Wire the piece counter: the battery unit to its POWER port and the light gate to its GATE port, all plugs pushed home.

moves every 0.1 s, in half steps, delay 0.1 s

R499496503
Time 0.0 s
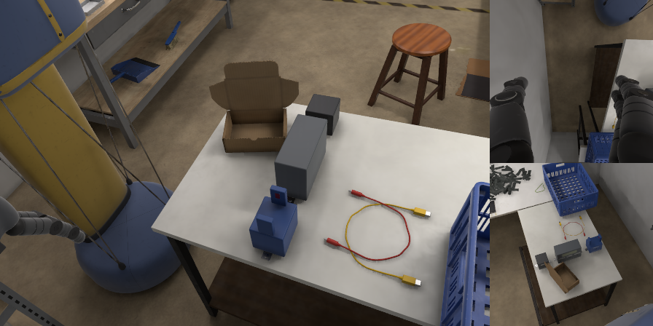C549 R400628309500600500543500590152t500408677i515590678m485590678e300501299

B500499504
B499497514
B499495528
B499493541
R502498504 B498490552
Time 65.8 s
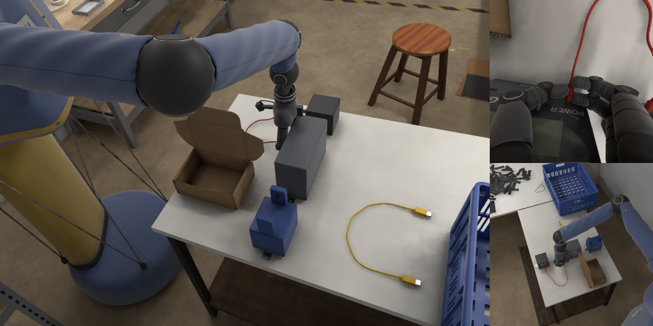C549 R505715454498600501529500596004t500484659i515509661m485511660e461582366

Rt500506497i500495497m500495498
R504496498
Rt500507497i500494497
hold
R504498498t500508496i500493496m500494497
hold
Rt500508495i500492495m500493496
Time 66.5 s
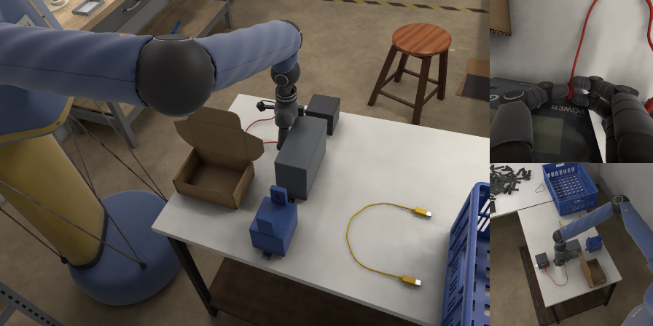C549 R506714453498600501529500596003t500484659i515510662m485511660e461582366

hold
Rt500507496i500493496m500494497
R502498500t500502499i500498499m500498499
R500498502t500499500i500501500m500501500
Rt500498500i500502500m500502500
Rt500496500i500504500m500504500
R498498502500502500500t500495500i500505500m500505500
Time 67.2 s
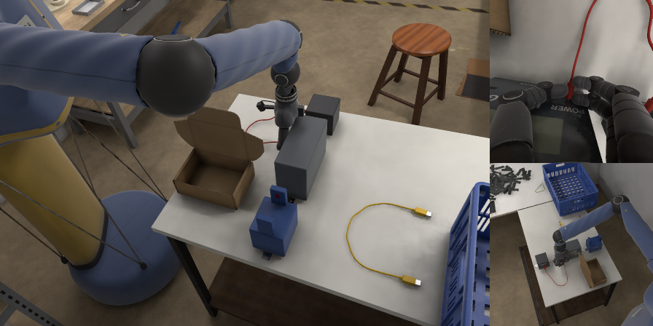C549 R506714453498600501529500596006t500483659i515511661m485512660e461582366

Rt500488501i500515499m500513500
R496498504498506498500t500491500i500512499m500513500
R491500505497512494500t500495499i500508499m500512500
R489502507497514492500t500501499i500502500m500505500
R489504505499514494500t500503499i500499500m500499500
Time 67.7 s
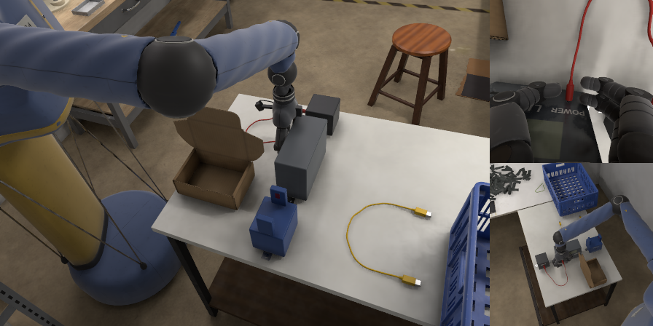C549 R505715454501600499535500594030t500472659i515524660m485527660e461583366

R494500503498508496500i500499500m500496500
R496498502
hold
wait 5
R498496500
hold
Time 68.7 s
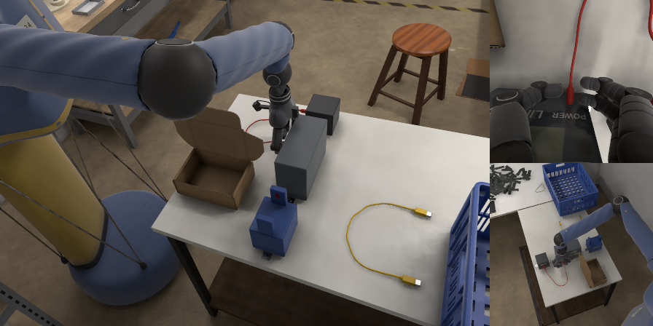C549 R504716454503600498540500592026t500475658i515523660m485523660e461584366

hold
hold
Rt500503500i500495500m500495500
hold
Rt500503500i500495500m500495500
Rt500503500i500495500m500495500
